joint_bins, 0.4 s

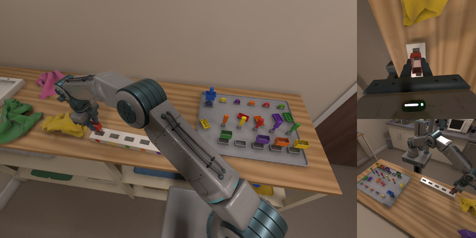R joints -54 59 18 56 -15 67 -16, 375 600 959, -1 1 -100, 100 -8 -1, 25. Torso joints 569. Base. Camera -2 161 1573, 60 9 -79, 15 -99 0

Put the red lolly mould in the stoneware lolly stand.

128 132 127 129 127 123 128 1 128 128 128 128
